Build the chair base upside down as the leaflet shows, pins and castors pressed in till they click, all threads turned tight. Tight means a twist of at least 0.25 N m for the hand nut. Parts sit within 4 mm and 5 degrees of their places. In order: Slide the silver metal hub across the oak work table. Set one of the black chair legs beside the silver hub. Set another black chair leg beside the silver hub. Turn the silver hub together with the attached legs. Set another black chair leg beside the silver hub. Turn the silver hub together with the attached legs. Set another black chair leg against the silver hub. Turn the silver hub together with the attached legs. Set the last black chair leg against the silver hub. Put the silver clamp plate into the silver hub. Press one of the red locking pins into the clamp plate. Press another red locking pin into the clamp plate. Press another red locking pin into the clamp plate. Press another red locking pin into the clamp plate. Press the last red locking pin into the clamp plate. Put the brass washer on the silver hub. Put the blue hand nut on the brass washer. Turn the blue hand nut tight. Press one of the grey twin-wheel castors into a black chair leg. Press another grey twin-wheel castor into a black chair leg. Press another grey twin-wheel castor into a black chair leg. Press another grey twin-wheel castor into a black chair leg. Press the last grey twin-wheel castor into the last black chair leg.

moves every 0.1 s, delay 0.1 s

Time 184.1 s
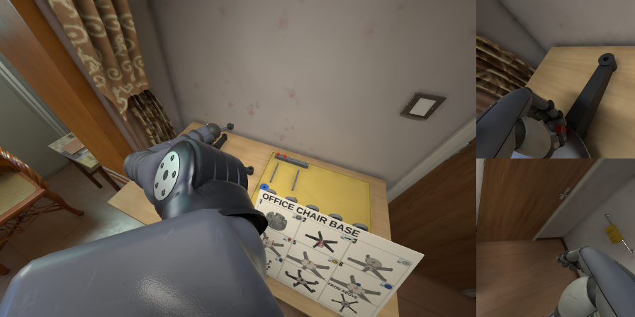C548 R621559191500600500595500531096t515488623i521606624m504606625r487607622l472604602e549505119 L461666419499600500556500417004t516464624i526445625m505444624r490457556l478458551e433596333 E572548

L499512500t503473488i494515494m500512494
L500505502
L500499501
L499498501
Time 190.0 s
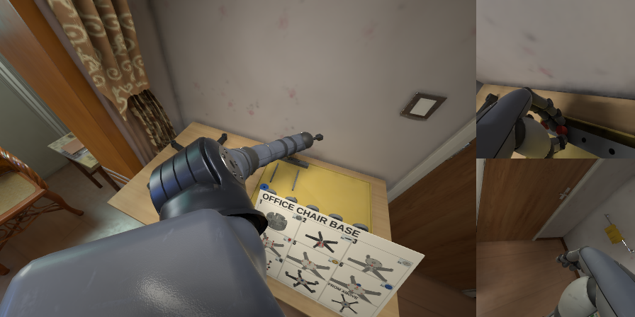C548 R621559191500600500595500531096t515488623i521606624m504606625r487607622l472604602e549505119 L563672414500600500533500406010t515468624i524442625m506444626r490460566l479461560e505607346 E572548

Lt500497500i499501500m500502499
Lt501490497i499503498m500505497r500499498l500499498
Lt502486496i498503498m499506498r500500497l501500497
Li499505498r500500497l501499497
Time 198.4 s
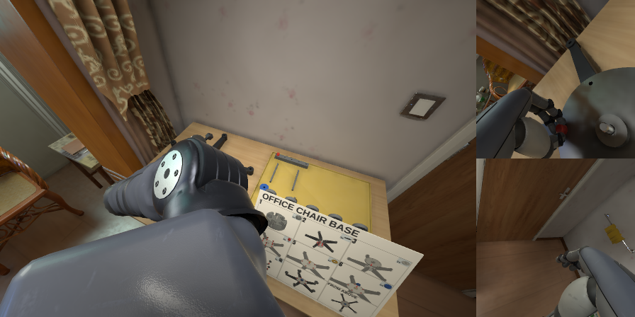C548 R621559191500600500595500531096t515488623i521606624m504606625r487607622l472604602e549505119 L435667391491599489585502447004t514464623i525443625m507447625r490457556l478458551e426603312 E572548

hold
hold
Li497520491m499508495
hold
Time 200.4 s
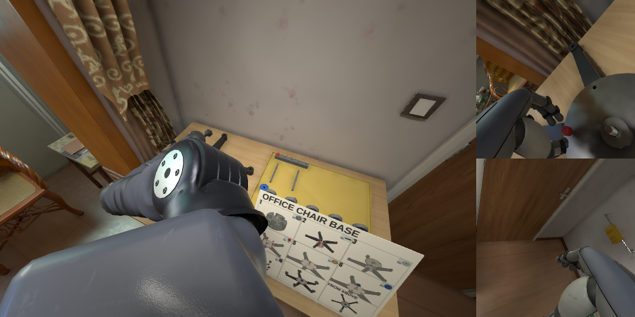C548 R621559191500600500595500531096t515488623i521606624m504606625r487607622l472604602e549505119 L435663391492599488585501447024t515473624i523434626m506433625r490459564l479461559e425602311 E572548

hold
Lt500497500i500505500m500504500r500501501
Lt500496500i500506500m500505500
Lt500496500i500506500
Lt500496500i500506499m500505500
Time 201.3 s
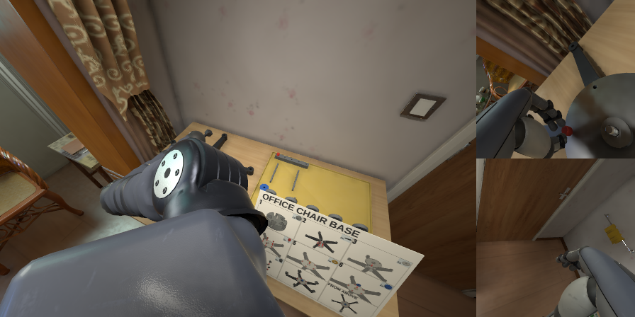C548 R621559191500600500595500531096t515488623i521606624m504606625r487607622l472604602e549505119 L435663391492599488585501447007t515466624i524445625m506443625r490460566l478461560e425602311 E572548

Lt500496500i500504500m500505500
Lt500496500i500503500m500504500
Lt500496500
L500501501t500496500
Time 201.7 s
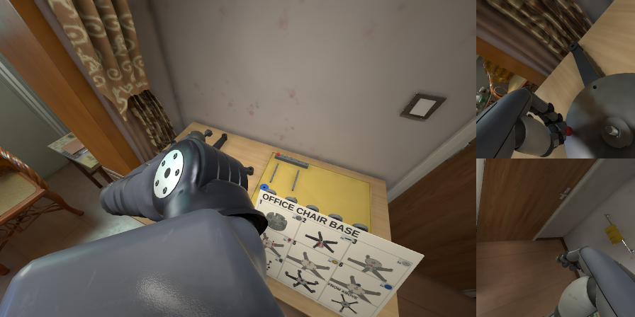C548 R621559191500600500595500531096t515488623i521606624m504606625r487607622l472604602e549505119 L435663391492599488585501447000t516461624i524449625m506449625r490460566l478461560e425602311 E572548

L500503501t499496500
L501505500t500491497i499505499m499505498r500500499l501500499
L501506500t502477490i497512495m499512494r500500497l501499497e500500502
L500506500t503473486i496515493m498515492
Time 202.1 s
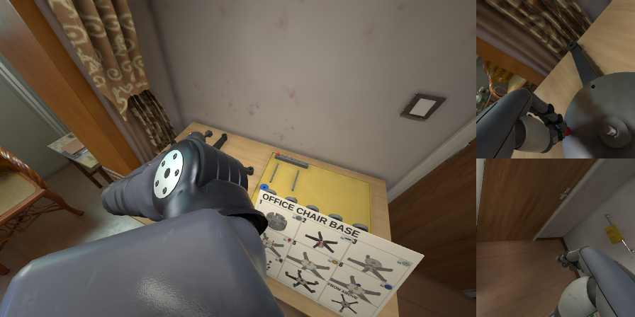C548 R621559191500600500595500531096t515488623i521606624m504606625r487607622l472604602e549505119 L435665391492599488585501447000t515457624i524450626m507451625r490460565l479461559e425602312 E572548

L500507500t502483492i497510495m498509495r500500497l501499497
L500507500500500500500t501489496i497506498m498506498r500500497l501500498
L499505500t500495498i497501499m499502499l500500498
L498499500t500497499r500499499
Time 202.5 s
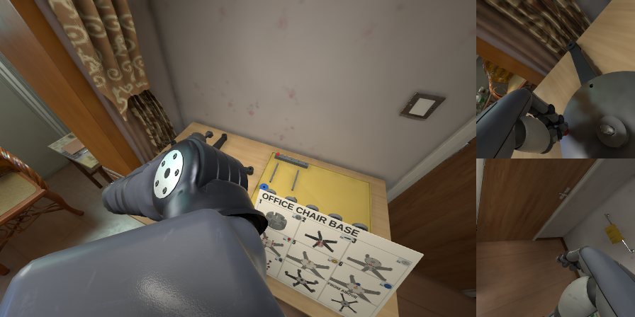C548 R621559191500600500595500531096t515488623i521606624m504606625r487607622l472604602e549505119 L435665392491599489585501447000t516456623i525451625m506453624r490460561l479460556e425602313 E572548

L499495500t500498499i498501499m500499500l500499500
L499495500t500494498i499501499m500501499r500499501l500500501
Lt501491498i499502499m500502499
Lt501489497m500503498
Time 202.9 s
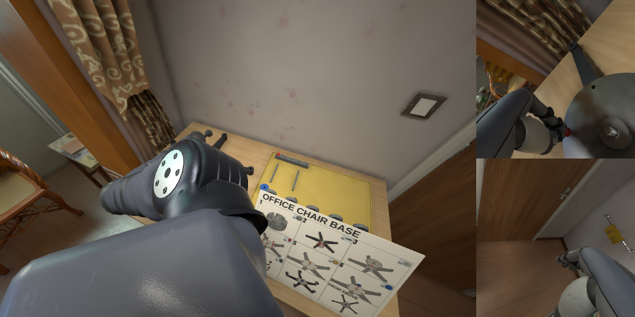C548 R621559191500600500595500531096t515488623i521606624m504606625r487607622l472604602e549505118 L435664391492599488585501447000t515459624i523452625m506451624r490459561l479460556e425601311 E572548

hold
Lt501494498i499501499m500502499
L500500501t501493498
Lt501492497i499502499m500503499
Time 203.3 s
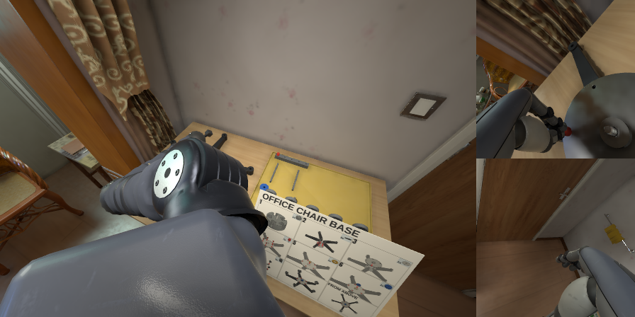C548 R621559191500600500595500531096t515488623i521606624m504606625r487607622l472604602e549505119 L435663391491599489585501447000t514458624i523452625m506451625r490459562l478460556e424601312 E572548

Lt501493497i500501499r500499498l501499498
L502496500t501496498i501497501m500501499r500500498
L508485502500501500500t500503499i501494500m500494500r500501500l501500500
L519477504500502500500t500512500i501484501m500485501r500500502l500500502
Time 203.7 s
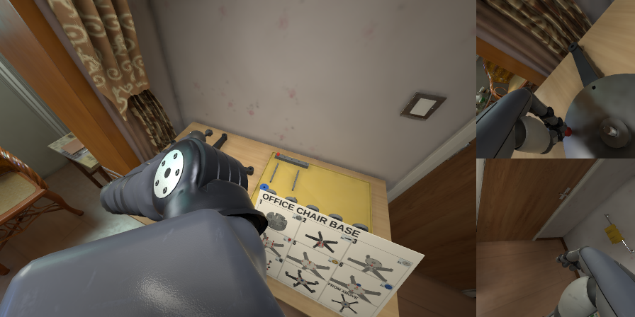C548 R621559191500600500595500531096t515488623i521606624m504606625r487607622l472604602e549505119 L436662391491599488585501447000t515458624i524451625m506451625r490459560l479459554e424601312 E572548

L538481509501505500500t499517501i502481501m500484501r500500504e507499518
L553489512501507499500i500485500m500486501l500500502e514503525
L560495514501509499500t500508500e520506528
L561498514501510498500r500500502l500500502e523507528
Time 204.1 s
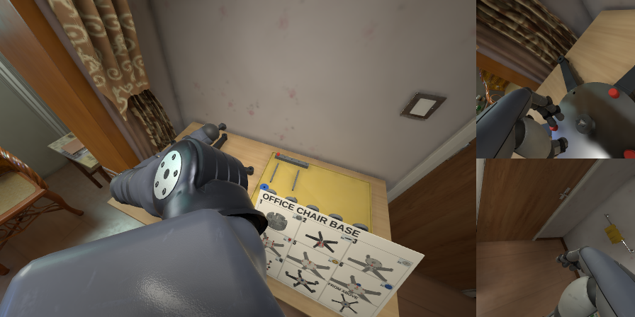C548 R621559191500600500595500531096t515488623i521606624m504606625r487607622l472604602e549505119 L453655395491599491580501440026t514474624i525433626m506433626r490459564l479460557e427601319 E572548

L561499514501510498500t501501500l500500502e525506528
L560500513502510498500e527505528
L560500514502511498500r500501501l500501501e529504527
L560500514501511498500e531503526
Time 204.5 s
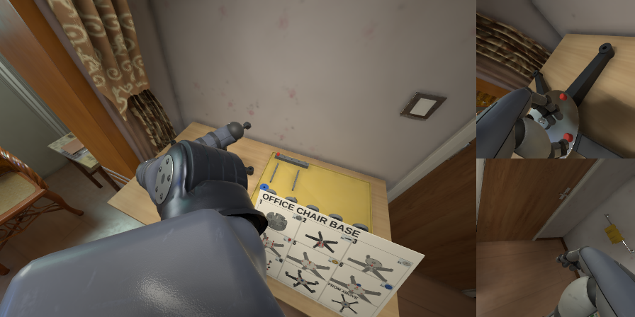C548 R621559191500600500595500531096t515488623i521606624m504606625r487607622l472604602e549505119 L483655402492600495569501427029t515475624i524432625m506431626r490459566l478460559e442604334 E572548

L560499514501511497500e533502525
L560500513501511497500e535502523
L560500513501511497500e537502521
L561499514502511497500
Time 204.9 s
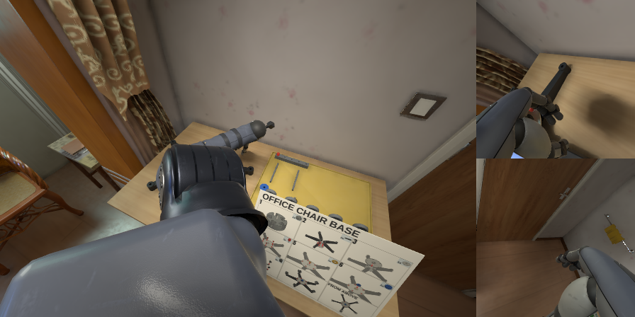C548 R621559191500600500595500531096t515488623i521606624m504606625r487607622l472604602e549505119 L505655407494600497558501418029t515475624i524432625m506431626r490460566l478461559e453605342 E572548

L560499514501511497500
L560501513501511497500
L560502513501510498500
L559505513501509498500
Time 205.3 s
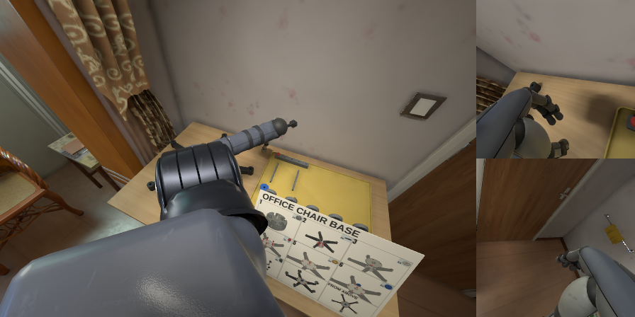C548 R621559191500600500595500531096t515488623i521606624m504606625r487607622l472604602e549505119 L531655413497600499544500410029t515475624i524432625m506431626r490460566l478461559e471606349 E572548

L554509512501508498500
L545514509501507498500
L529519505
L514520502500502499500
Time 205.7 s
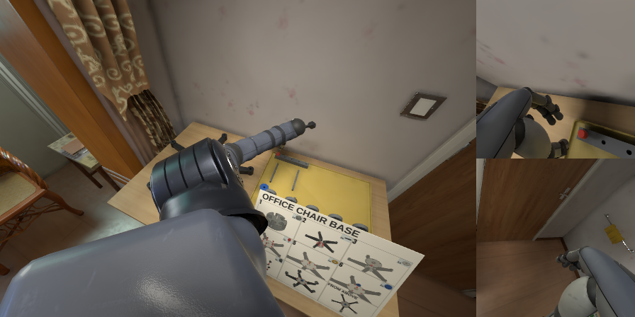C548 R621559191500600500595500531096t515488623i521606624m504606625r487607622l472604602e549505119 L552659418499600500534500406029t515475624i524432625m506431626r490460566l478461559e491606350 E572548

L504513500
L500504500
hold
hold
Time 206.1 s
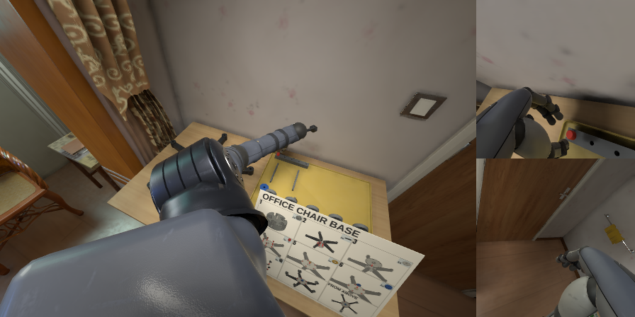C548 R621559191500600500595500531096t515488623i521606624m504606625r487607622l472604602e549505119 L555663418499600500533500406029t515475624i524432625m506431626r490460566l478461559e496607348 E572548

L500511499500500499500
L500522499
L500523499
L500516500
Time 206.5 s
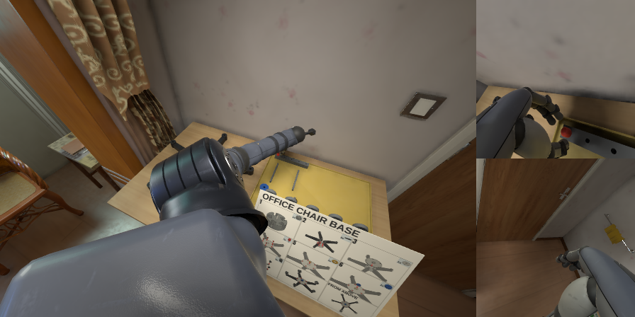C548 R621559191500600500595500531096t515488623i521606624m504606625r487607622l472604602e549505119 L554669418500600500533500406029t515475624i524432625m506431626r490460566l478461559e497608347 E572548

L500509500
hold
hold
hold
Lt500495500i500505500m500506499
